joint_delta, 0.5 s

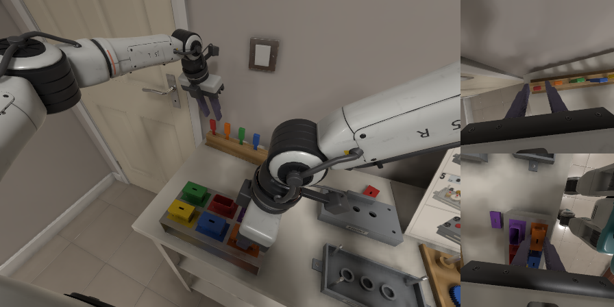R joints 129 3 -124 116 -61 41 6, 325 39 102, 2 17 -98, -99 11 0, 31. L joints 100 28 -107 52 -78 66 -170, 701 254 138, 33 -8 -94, -22 -98 0, 41. Torso joints 389. Base. Camera 149 23 502, 70 21 -69, 28 -96 0

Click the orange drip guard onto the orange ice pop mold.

R500500500501500499501520 B500500500
